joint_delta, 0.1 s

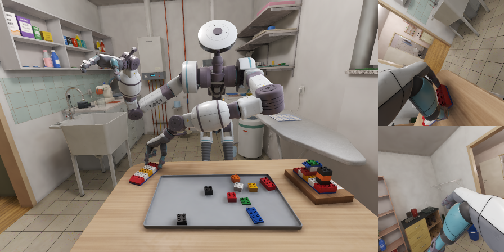R joints 22 59 46 136 -138 78 -99, 567 -548 495, 82 20 -54, 45 -80 39, 119, tips 21 -14 152, 30 130 154, 6 130 155. L joints 104 5 -103 96 58 -34 -11, 578 -353 30, 42 -16 -89, 32 95 -2, 41, tips 19 -15 153, 21 -97 154, 9 -56 78. Torso joints 468. Camera 1380 -53 482, -95 -12 -29, -11 99 -5

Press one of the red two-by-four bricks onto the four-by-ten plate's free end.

Rt500500500 L510502507508511492500502t500502500i500498500m500500500
